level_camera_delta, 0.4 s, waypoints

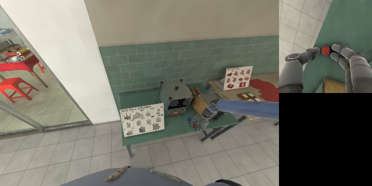R 590 948 440, -1 100 0, -52 0 85, 36, tips 0 -30 177, 15 29 178, -15 28 178. Base. Camera 975, 0 71 70, 100 1 0

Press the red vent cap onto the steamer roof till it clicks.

R500500500500500500491t500505500i500496501m500494500 B500500500
